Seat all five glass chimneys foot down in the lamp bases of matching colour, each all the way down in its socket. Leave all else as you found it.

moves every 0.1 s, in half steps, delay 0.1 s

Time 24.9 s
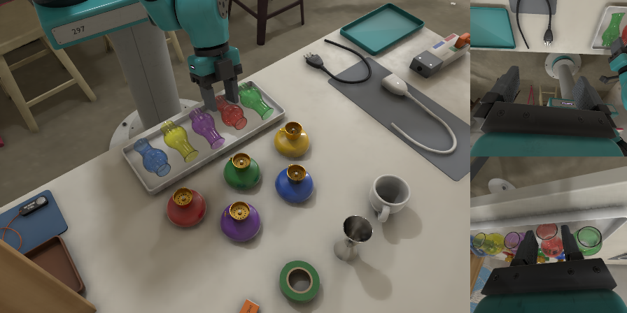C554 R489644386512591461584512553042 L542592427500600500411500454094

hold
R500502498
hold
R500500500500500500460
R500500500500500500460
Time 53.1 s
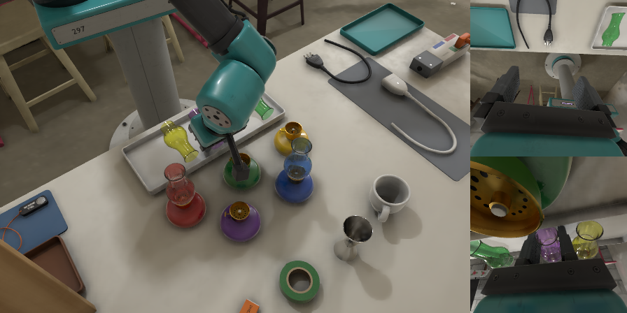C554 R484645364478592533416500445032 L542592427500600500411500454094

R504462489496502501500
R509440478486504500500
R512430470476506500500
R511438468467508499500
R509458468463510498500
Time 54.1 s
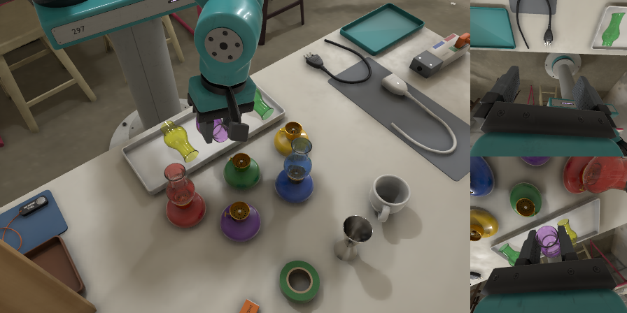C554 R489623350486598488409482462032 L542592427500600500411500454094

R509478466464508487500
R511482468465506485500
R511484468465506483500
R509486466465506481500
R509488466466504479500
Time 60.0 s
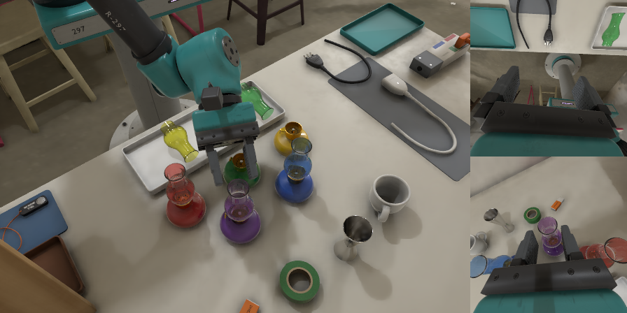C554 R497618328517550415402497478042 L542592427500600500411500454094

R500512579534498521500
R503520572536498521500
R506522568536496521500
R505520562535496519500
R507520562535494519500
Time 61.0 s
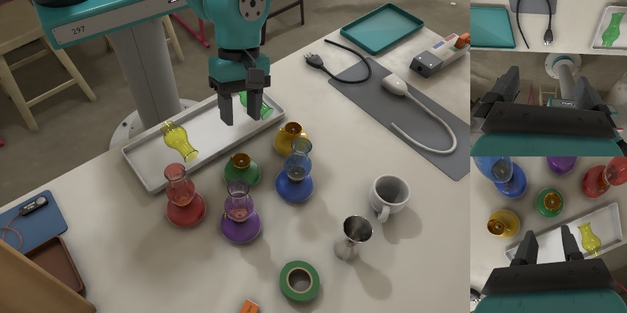C554 R500627363497593463410482461042 L542592427500600500411500454094

R519518542537492515500
R520518537536492513500
R521516533538492512500
R523516531538490512500
R525516529536490513500
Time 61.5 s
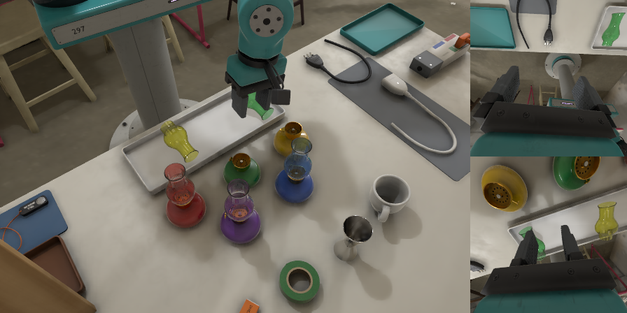C554 R505632373486599496415486449042 L542592427500600500411500454094

R526516526538490510500
R526514522538490508500
R523512517531492507500
R521510515527492506500
R511506508519496503500
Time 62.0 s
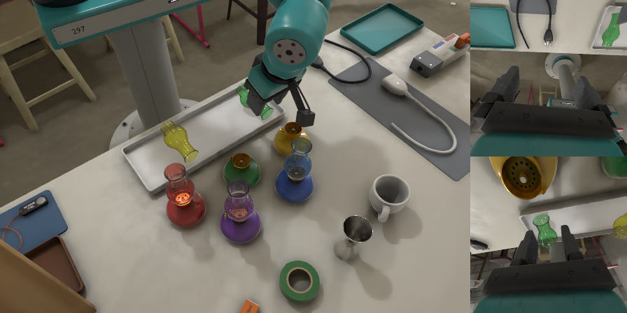C554 R512635379477594525421497439042 L542592427500600500411500454094

R505502503509498503500
R502502502
R502500500500500500500
hold
hold
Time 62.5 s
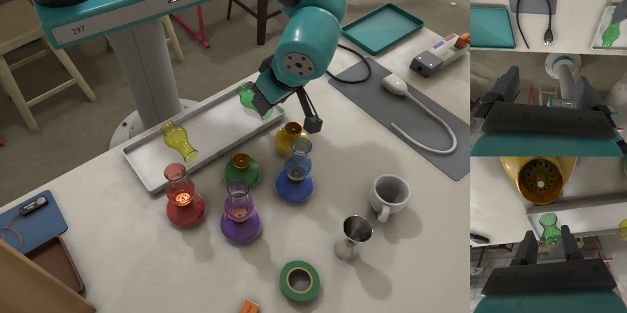C554 R513636380475592531422500437042 L542592427500600500411500454094

R496512503
R493524505500502500500
R491534507
R489536510
R491530509
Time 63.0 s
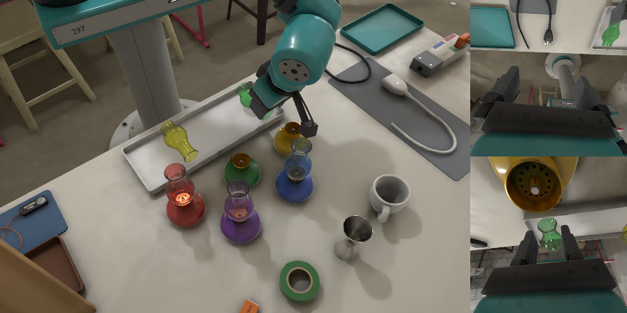C554 R512640381476592531422500438042 L542592427500600500411500454094

R493524509
R497514505
R498508502
hold
R500500500500500500460
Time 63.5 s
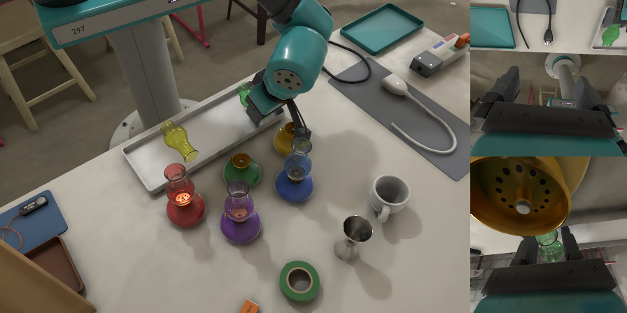C554 R510646383476592531422500438042 L542592427500600500411500454094

R500500500500500500460
R500500500500500500461
hold
hold
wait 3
R502482498498502500500
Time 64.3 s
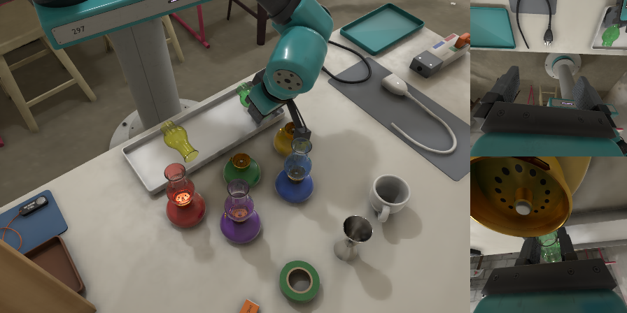C554 R510646383476592531422500438032 L542592427500600500411500454094

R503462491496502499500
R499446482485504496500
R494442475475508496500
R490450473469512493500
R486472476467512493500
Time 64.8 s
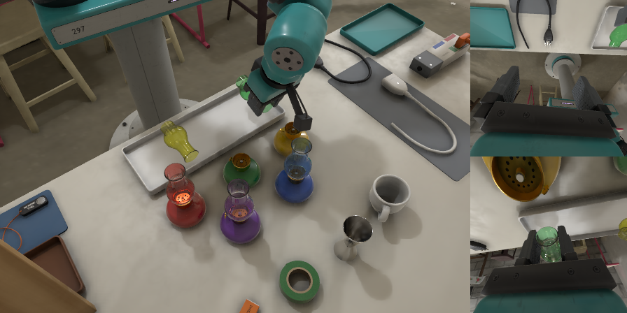C554 R510634378480596519419494442032 L542592427500600500411500454094

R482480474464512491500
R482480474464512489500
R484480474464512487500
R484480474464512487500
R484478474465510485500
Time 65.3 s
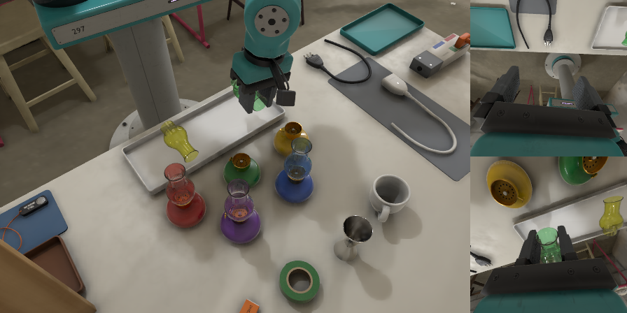C554 R506629372488599492412486454032 L542592427500600500411500454094

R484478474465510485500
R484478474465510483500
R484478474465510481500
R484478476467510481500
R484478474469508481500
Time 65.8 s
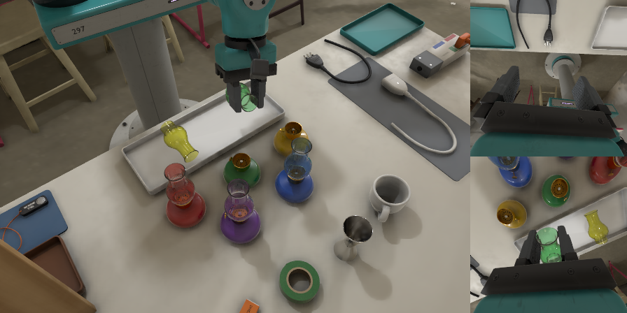C554 R501622365502591458406487469032 L542592427500600500411500454094

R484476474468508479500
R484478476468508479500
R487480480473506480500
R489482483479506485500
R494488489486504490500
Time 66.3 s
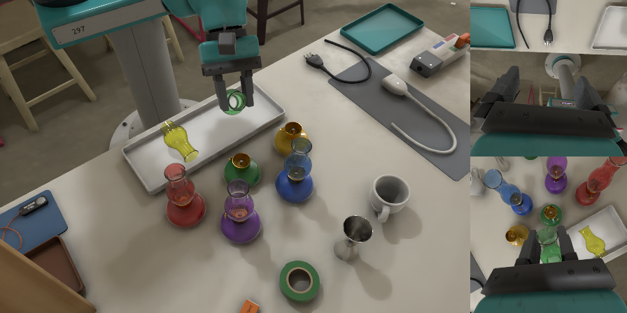C554 R497617359513575435403498478032 L542592427500600500411500454094

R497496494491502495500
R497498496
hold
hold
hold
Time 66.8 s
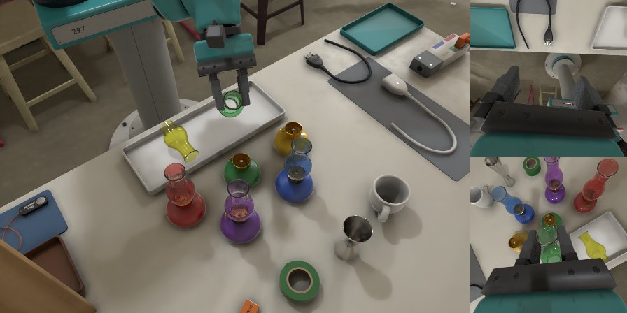C554 R496615358515571431402500479032 L542592427500600500411500454094

R502500490494500499500
R505502479487500496500
R507504467481500495500
R509502456475500496500
R509504452471498494500
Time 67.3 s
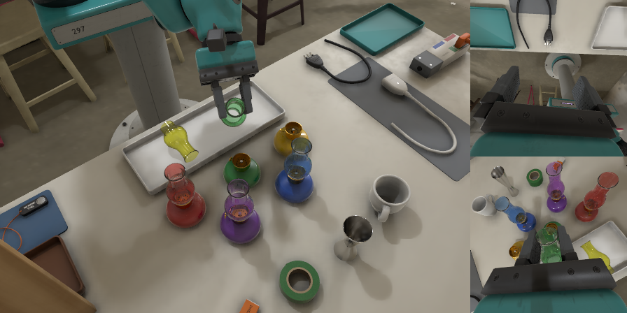C554 R498616351516560422402500479032 L542592427500600500411500454094

R509506454471498494500
R507510456473500494500
R508508460475500496500
R506508471481500497500
R504504485490500498500
